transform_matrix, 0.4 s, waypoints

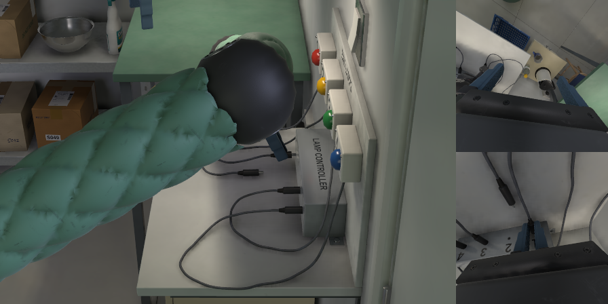R 787 181 39, 40 -13 -91, 31 95 0, 11. L 579 404 264, 0 0 -100, 0 100 0, 110. Camera 344 -971 789, 24 82 -52, 96 -29 -2
right matrix: -0.866 0.307 0.395 0.787 0.278 0.952 -0.131 0.181 -0.416 -0.003 -0.909 0.039; gripper: 0.011
left matrix: -1.000 0.000 -0.002 0.579 0.000 1.000 -0.002 0.404 0.002 -0.002 -1.000 0.264; gripper: 0.110

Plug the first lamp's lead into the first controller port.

right matrix: -0.865 0.307 0.397 0.801 0.278 0.952 -0.130 0.177 -0.417 -0.002 -0.909 0.040; gripper: 0.000
left matrix: -1.000 0.001 -0.003 0.578 0.001 1.000 -0.001 0.404 0.003 -0.001 -1.000 0.265
